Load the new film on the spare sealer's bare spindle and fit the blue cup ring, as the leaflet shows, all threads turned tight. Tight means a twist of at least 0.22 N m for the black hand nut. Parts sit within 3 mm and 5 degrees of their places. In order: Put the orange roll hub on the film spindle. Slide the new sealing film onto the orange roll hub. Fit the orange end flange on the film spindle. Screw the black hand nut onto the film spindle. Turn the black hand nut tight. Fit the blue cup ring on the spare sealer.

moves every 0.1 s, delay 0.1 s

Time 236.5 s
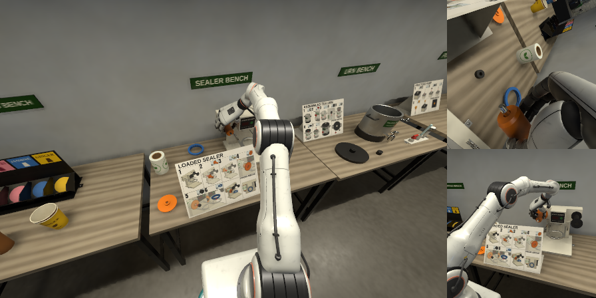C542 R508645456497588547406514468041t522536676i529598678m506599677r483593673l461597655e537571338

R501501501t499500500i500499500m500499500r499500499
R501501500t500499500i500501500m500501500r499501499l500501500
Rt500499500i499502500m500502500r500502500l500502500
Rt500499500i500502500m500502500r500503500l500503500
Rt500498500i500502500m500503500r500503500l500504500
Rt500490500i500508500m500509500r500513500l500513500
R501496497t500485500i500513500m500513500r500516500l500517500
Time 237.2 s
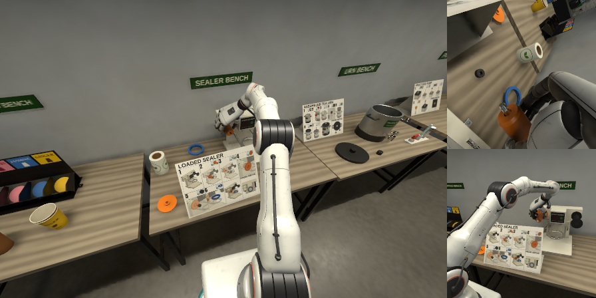C542 R509646455498588547406514469047t522533677i529602678m506602678r482595672l461600655e537571337

R501488492t500483500i500517500m500517500r500521500l501518500
R500478487t500483500i501518500m500517500r500519500l501516500
R499468481501499499500t500483500i501518500m500518500r500519500l501512499
R495464477501497497500t500482500i500517500m500517500r500518500l500512497
R486468476503491491500t500485500i500513500m500514500r500515500l499512495
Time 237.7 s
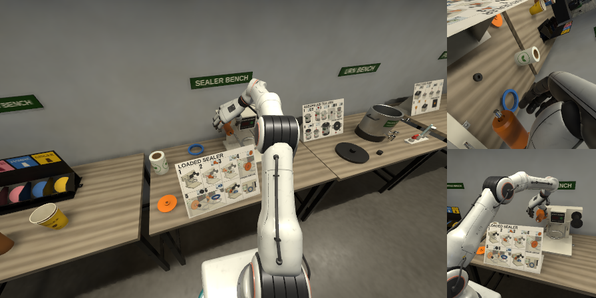C542 R509638450498588548406515468095t522510677i530626678m506626678r482624672l461627655e537563331

R476477476505486484500i500507500m500507500l499510496
R470488479506483481500m500502500l499508497
R470496484506482481500
R470502487506482482500
R469505488505482482500
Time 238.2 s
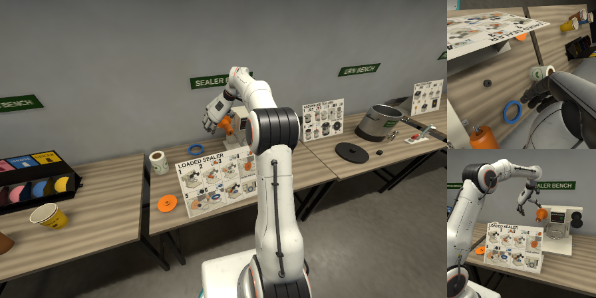C542 R497627440507581558425543449123t521494677i530639678m506639678r482639673l461638651e528553321

R469506489505482482500
R469508490506482482500
R469510490506482482500
R469511490506482482500
R470512491506482483500
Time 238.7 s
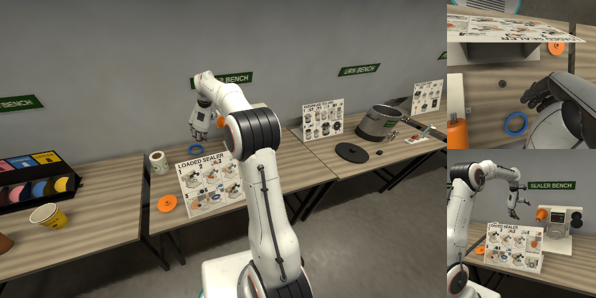C542 R480631435510570571466570437123t522494677i530638678m506639678r482639673l460639650e516552316

R470513490506483483500
R470513491506482482500
R469514491506482482500
R470514491506482483500
R471515490506482483500
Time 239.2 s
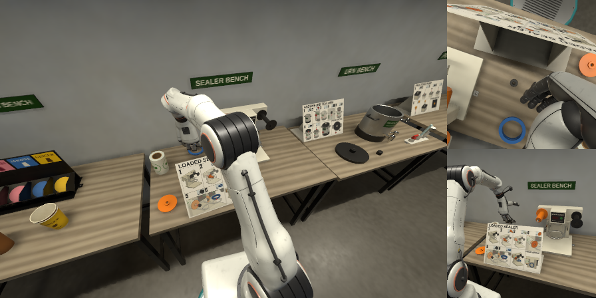C542 R463638432505557582514581443123t522494677i530638678m506639678r482639673l460639650e505554313

R472514491506481483500
R472515490506481483500
R473515490507482484500
R473516489507482484500
R474516488507482483500
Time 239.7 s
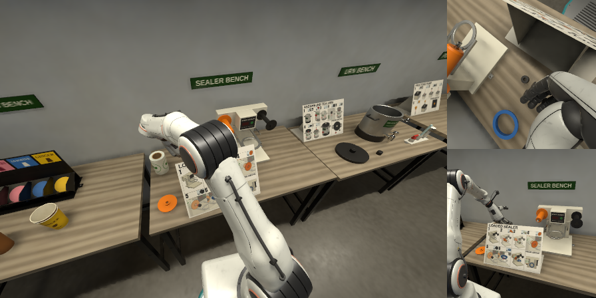C542 R446646427491547588557574466123t522494677i530638678m506639678r482639673l460640650e494557310

R475517487507482483500
R475517487507481484500
R476518486507481484500
R477518484508482484500
R479518483508482484500
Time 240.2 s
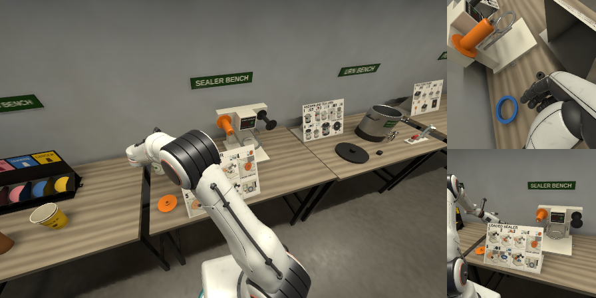C542 R430655421473540587585553502123t522494677i530638678m506639678r482639673l460640650e485561306

R479520483507481484500
R480520484507481485500
R482521485507482485500
R483521487507482485500
R486518490507484487500
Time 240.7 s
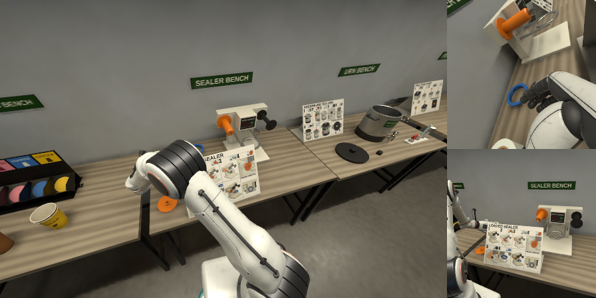C542 R417667412455540580589522540123t522494677i530638678m506639678r482639673l460639650e478566304

R489516493506487490500
R492513494504490492500
R495510495502493494500
R498504497502496497500
hold
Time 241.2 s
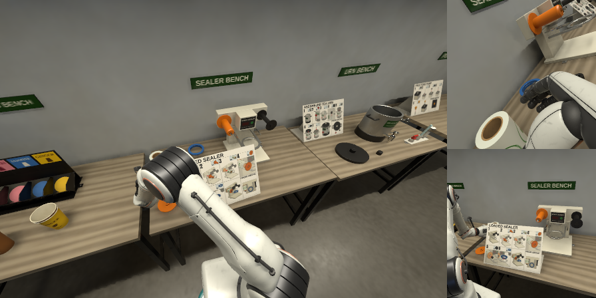C542 R410676408445543572580501561123t522494677i530638678m506639678r482639673l460639650e474572305

hold
hold
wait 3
R502498500
hold
hold
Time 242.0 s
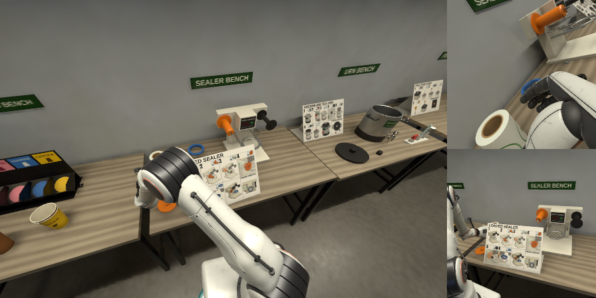C542 R410676408444542572579499562123t522494677i530638678m506639678r482639673l460640650e474572306

hold
R497503505t500504500i500496500m500495500r500495500l500499501
R492507511l500494503
R488511516t500504500m500495500r500495500l500498501
R486512519t500504500i500497500m500496500r500497500l500496502
R486512520i500499500m500499500l500499500
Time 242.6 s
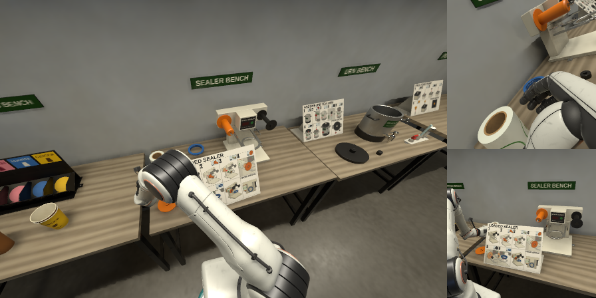C542 R406679412444542572579500562114t522498677i530634678m506634678r482634672l460635652e472577308

R487510518t500513501i500494501m500496500
R490507514t499501500i500498500m500499500
R493504509t500507500i500497500m500497500
R497501504t500494499i500501499m500501500
hold
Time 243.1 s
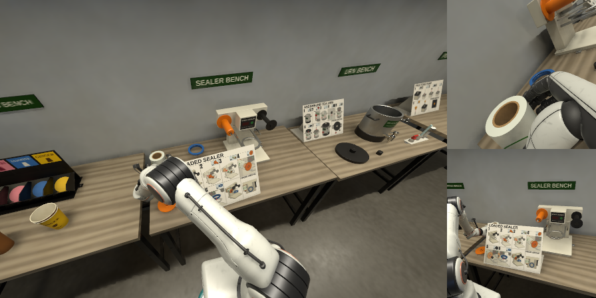C542 R400685421444542572579500561103t521506677i530630679m506630678r482632672l460634652e469587313

hold
hold
Rt500503500i500497500m500497500r500497500l501489503
Rt500505500i500495500m500495500r500495500l501486503
Rt500505500i500495500m500495500r500495500l500488502
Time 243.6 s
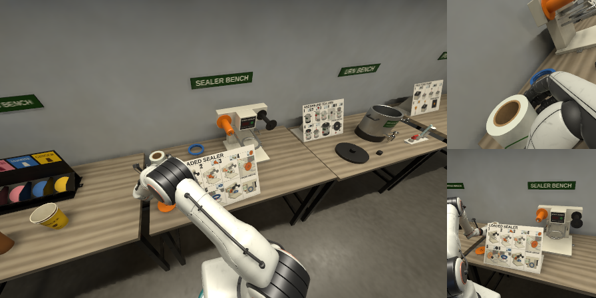C542 R399685422444542572579499562105t522503677i530629678m506630678r482631672l461628654e469588313

Rt500505500i500495500m500495500r500495500l500494500
Rt500505500i500495500m500495500r500495500l500495500
Rt500505500i500495500m500495500r500495500l500495500
Rt500505500i500499500m500495500r500495500l500494500
Rt500505500m500501500r500495500l500495500
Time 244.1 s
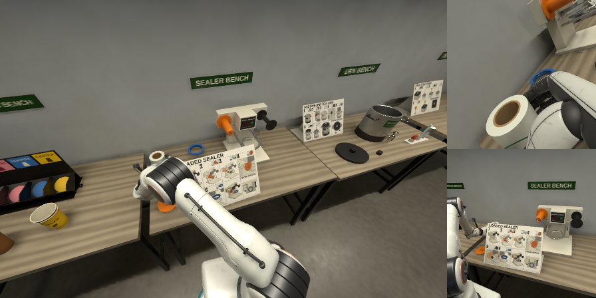C542 R399685422444542572579500561090t522511677i530622678m506622678r482623672l461615655e469588313

Rt500505500i500501500r500495500l500495500
Rt500505500m500502500r500495500l500494500
Rt499500500i500499500m500499500r500499500l500504501
Rt500514499i500492500m500495499r500498500l500511500
Rt501529497i500484500m500491499r500496500
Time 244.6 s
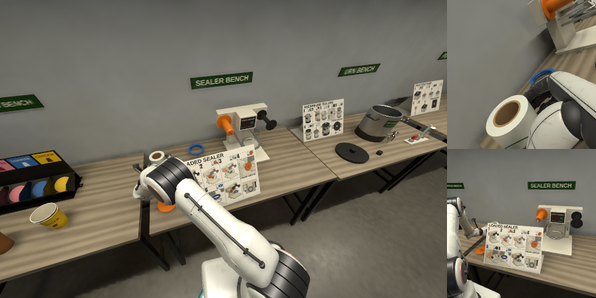C542 R399685422444542572579499562087t521515677i530623678m506623678r482618672l461612656e469588313

Rt503540493i499479499m500489499r500495500
Rr500494500
Rt503540492i499477498m500487498l500498500
R502497499
R501487499t502539492
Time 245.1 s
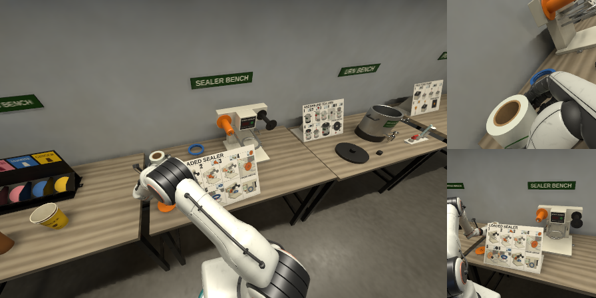C542 R399685422444542572579499562082t522518677i529621678m506621678r482617673l461619655e469588313

R501474500499501501500i500477498r501494499
R505462500499503504500
R512458499498507508500
R519462500496512512500
R523469501495515514500
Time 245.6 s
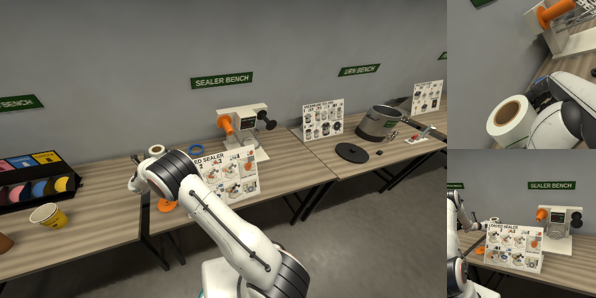C542 R403669422447540575583508555082t522518677i529621678m505621678r482617672l461618655e472578310

R526474501494517515500
R526476501493518515500
R526479501493517515500
R526481501494517515500
R527482501494517515500
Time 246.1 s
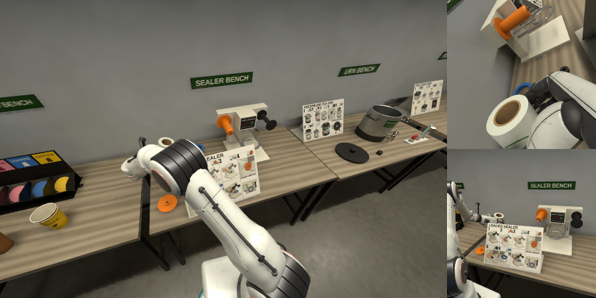C542 R417657423461537585589538524082t522518677i529621678m505621678r482618672l461618655e479568307

R528482501494517515500
R529482501493517515500
R528482501493517515500
R529483501493518515500
R529484500493517515500
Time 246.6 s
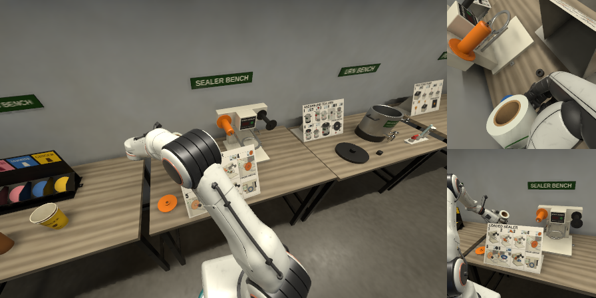C542 R433649424480539590577563490082t522518677i529621678m506622678r482618672l461618655e487560307

R530483500494517515500
R531483499494517515500t501538493
R531484499494517515500
R531484499494517515500
R532485498493517515500
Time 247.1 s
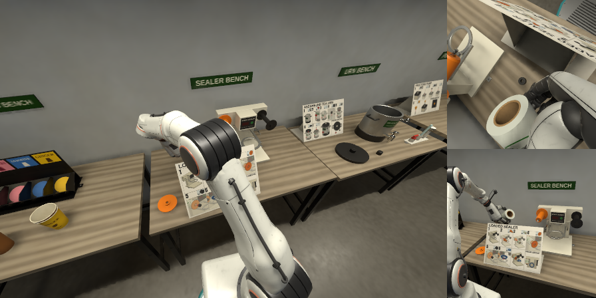C542 R450642424497547588547578460082t521518677i530621678m506622678r482618672l461618655e497554307

R533485498494517515500
R533484498494517515500
R534484497494517516500
R534485497495517516500
R535485497495517515500
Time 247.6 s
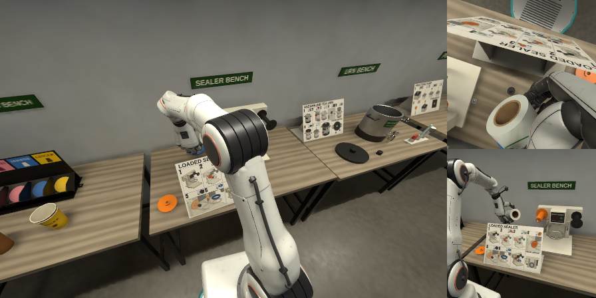C542 R468635422509559580507580441082t521518677i530621678m506622678r482618672l461618655e508548306

R535485497495517515500
R535486497495517516500
R535487497495517516500
R535487498495518515500
R536488498495518515500
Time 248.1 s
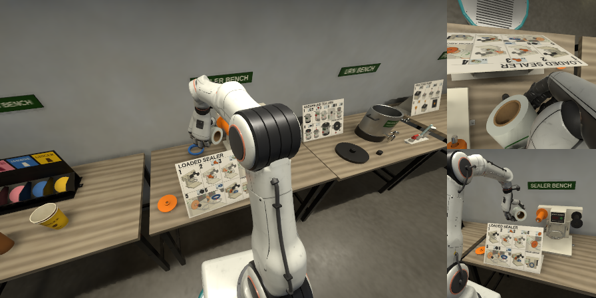C542 R487629420515570570464569438082t522518677i530621678m506622678r482618672l461618655e520543303

R536489498495517515500
R536489498496517515500
R535490498496518514500
R536492497496518514500
R534494498496517513500
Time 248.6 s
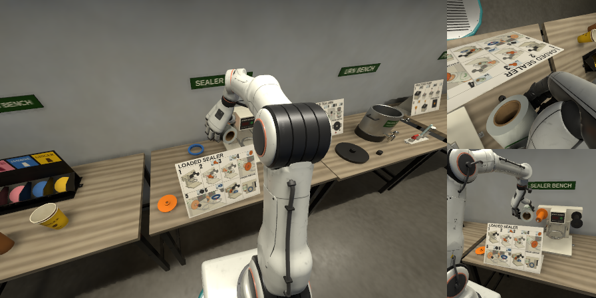C542 R506625419515581557427548451082t522518677i530621678m506622678r482618672l461618655e530541302

R530495498497515512500
R526497498497512510500
R521498498498510507500
R515499498499507505500
R508498498500504503500
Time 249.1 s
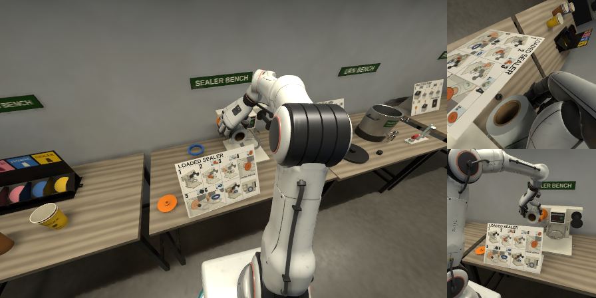C542 R520624419511587548410529468082t522518677i530621678m506621678r482617672l461618655e536541301

hold
hold
hold
hold
hold
R499498498t500539492m501487499
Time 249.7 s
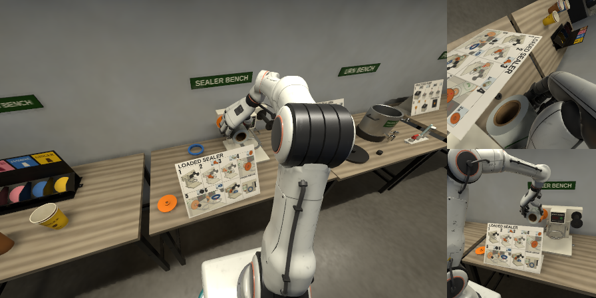C542 R521624419510587548408527470082t522518677i530621678m506621678r482617672l461618655e537540300

hold
hold
hold
R501504499501499500500
R502510499502499500500
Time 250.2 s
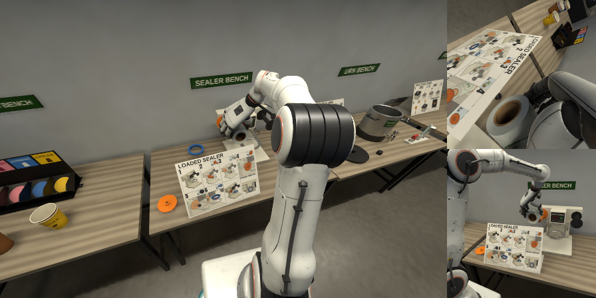C542 R520624418511587548409527470082t522518677i530621678m506622678r482617672l461618655e537540300

R502518498502499501500
R501524498502499501500
R501528498
R500528499501499500500
R500524499
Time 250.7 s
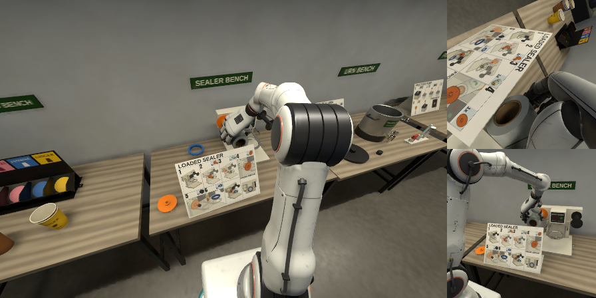C542 R521636419509586550409527470082t522518677i530621678m506622678r482617672l461618655e537541302

R499519501
R498510505
R497504508
R497501510
R497499510
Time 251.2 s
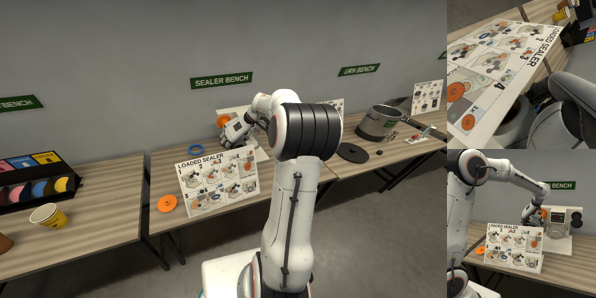C542 R520646421509586550409528469082t522518677i530621678m506622678r482617672l461618655e537544307

R497498509
R497498507
R498498505
R498498504
R499497503
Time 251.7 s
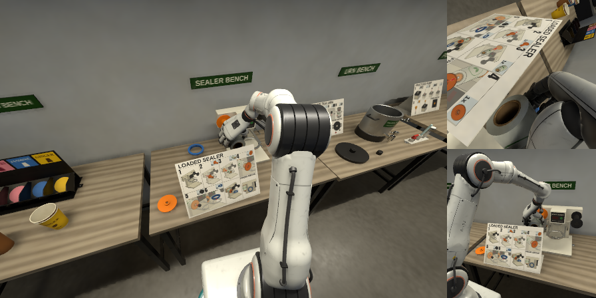C542 R518646426509586550409528469082t522518677i530621678m506622678r482617672l461618655e537546311

hold
hold
hold
R499498503
R497498509
R495499515
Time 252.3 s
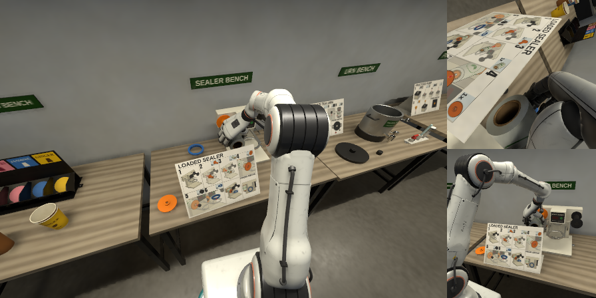C542 R518646428509586550409528469082t522518677i530621678m506622678r482617672l461618655e537547313

R493499520
R492498524
R491498526
R492500527
R491500527
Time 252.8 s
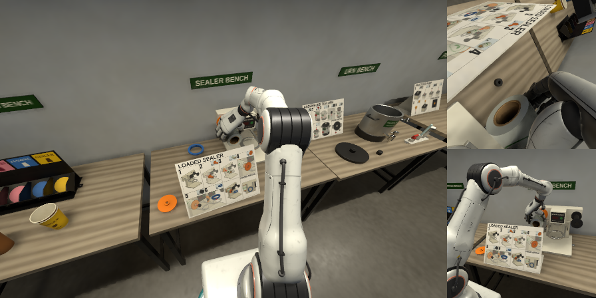C542 R514646440509586550409527469082t522518677i530621678m506621678r482617672l461618655e536554322

R492500524
R493499521
R495499516
R497499512
R498499508
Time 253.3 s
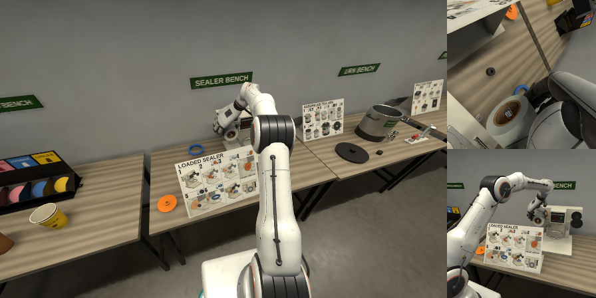C542 R510646453509586550409527469082t522518677i530621678m506621678r482617672l461618655e534565333

R498500505
R499500503
hold
R500499500
hold
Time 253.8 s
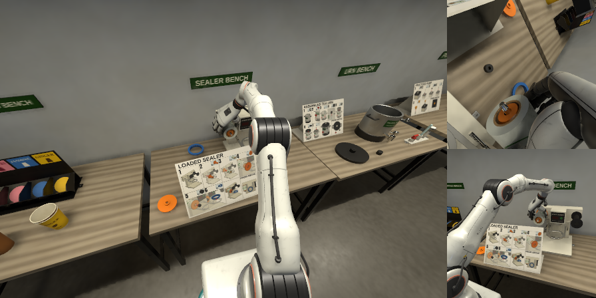C542 R509646456509586550409528469082t522518677i530621678m507621678r482617672l461618655e534568336

hold
R500500500t499520498i500488500m500494499r500497500
Rt499500500i500499500m500499500r500499500
R500500499t500499500i500501500m500501500r500501500l500501500
Rt500499500i500502500m500502500r500502500l500502500
Rt500499500i500503500m500503500r500503500l500503500
Rt500499500i500503500m500503500r500503500l500503500
Rt499489500i500508500m500508500r500508500l501507500
R501497497t499485500i500512500m500512500r500513500l501510498
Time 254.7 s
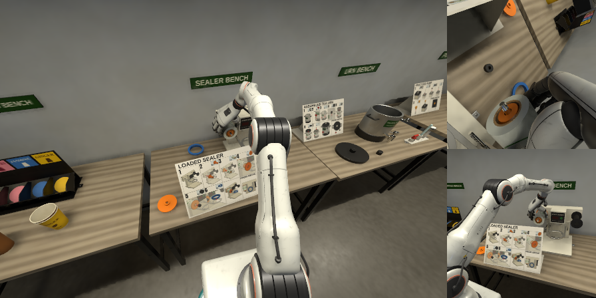C542 R509646456509586550409528469089t522514677i530624678m506625678r482620672l461621655e534568335

R500489492t499482500i499511501m499516500r500516500l500512496
R498478486t500484499i499512500m499517499r500514500l499516494
R495468481500502500500t500487499i499508500m499513499r500512500l499515494
R491464477499505499500i500508498r500509500
R480468476496513499500m500501500r500507500
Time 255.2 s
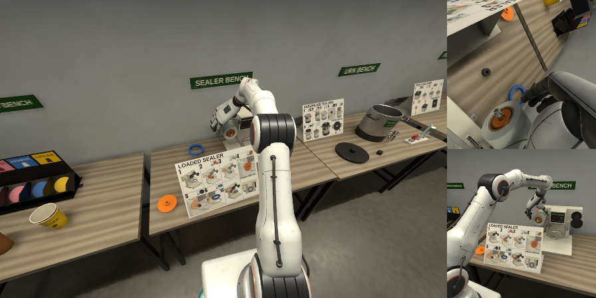C542 R508638451509586551409528470133t521491676i530643678m506646678r482640672l460642649e533561330

R470477478494521499500i500501499m500498500
R464486480494525499500
R463492481495526499500
R464497482496526499500
R464501483497525500500
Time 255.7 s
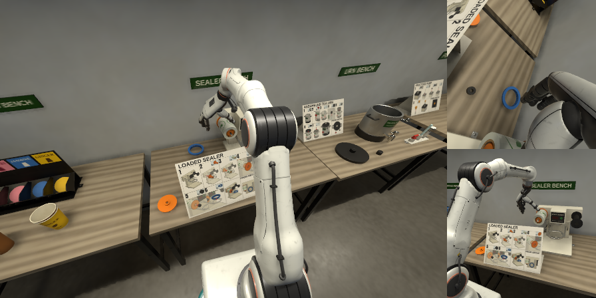C542 R493627439528589535404529504135t521487676i529640679m505647678r482647673l461643648e526551318

R463504484498526501500
R463507483499526502500
R463509483500525502500
R463510483500526502500
R463512482501526503500
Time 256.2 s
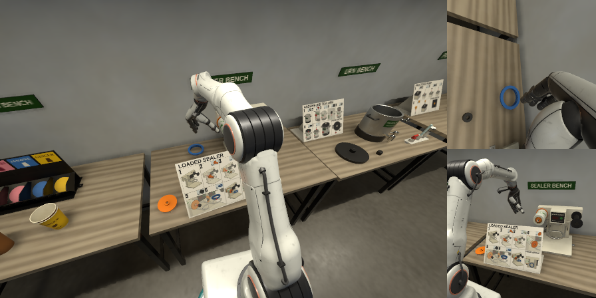C542 R474631429540591513418529549135t521487676i529640679m505647678r482647673l461643648e516550313

R463514481502525503500
R464514481502525503500
R465516481502526503500
R466516480504525503500
R466516479505525504500
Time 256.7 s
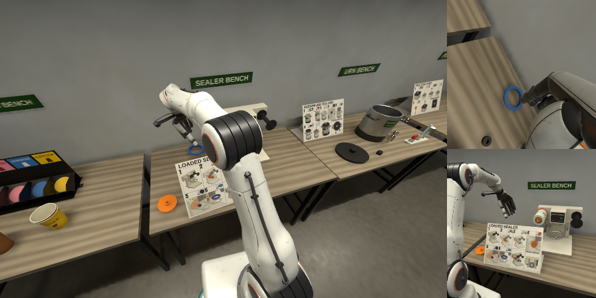C542 R454639418537593495451524584135t521487676i529640679m505647678r482647673l461643648e506552311

R467517478505525504500
R469518478505525504500
R470518478506524504500
R470519476507524504500
R472519475507525504500
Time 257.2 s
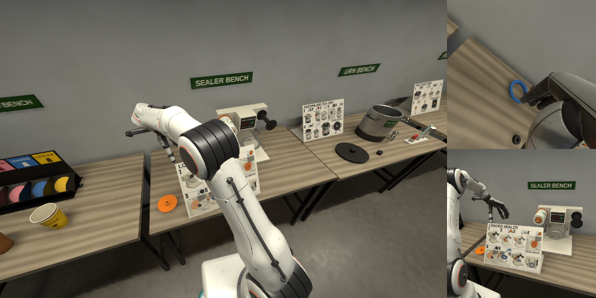C542 R435649406526596489495513599135t521487676i529640679m505647678r482647672l461643648e495556308

R474519476508524504500
R476520475508524505500
R477519474509524505500
R479519473509524505500
R481520473509523505500
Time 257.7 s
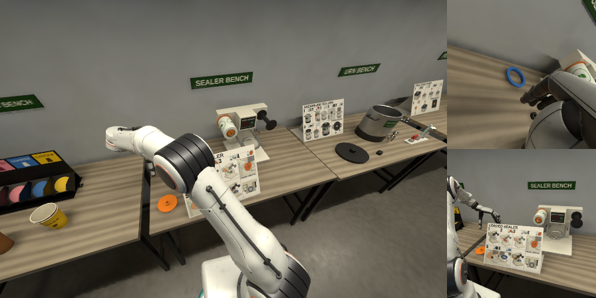C542 R420660393512599496541498591135t521487676i529640679m505647678r482647672l461643648e482563305

R485520473510523505500
R487520472510523505500
R489519473510523505500
R493519473511523505500
R497518473511523505500
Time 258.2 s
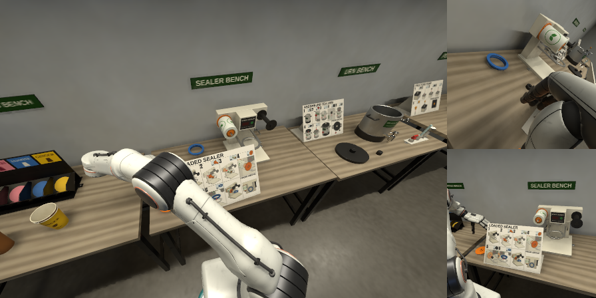C542 R410671379504599513577489562135t521487676i529640679m505647678r482647673l461643648e470573301

R501518473511523505500
R506517475510522505500
R510518475510523505500
R513517476510523504500
R514517477510523504500
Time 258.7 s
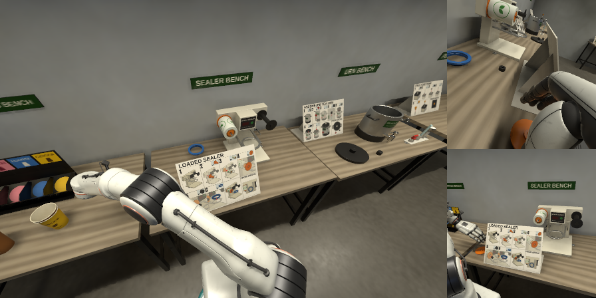C542 R411681366505594533597488520135t521487676i529640679m505647678r482647672l461643648e463581297

R515517478510523504500
R515516481510522504500
R513515483508519503500
R511512486506516502500
R509510489505513502500
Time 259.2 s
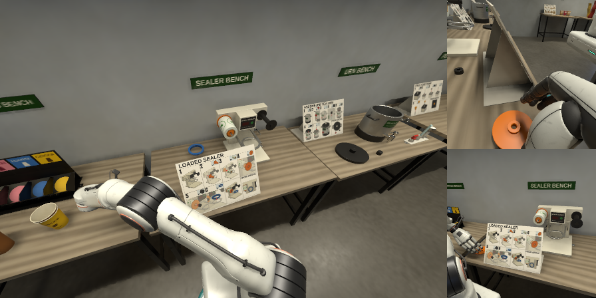C542 R419690356515587548597496476135t521487676i529640679m505647678r482647672l461643648e460587296

R507507492504509502500
R505502495502504501500
R502500498500501500500
hold
hold
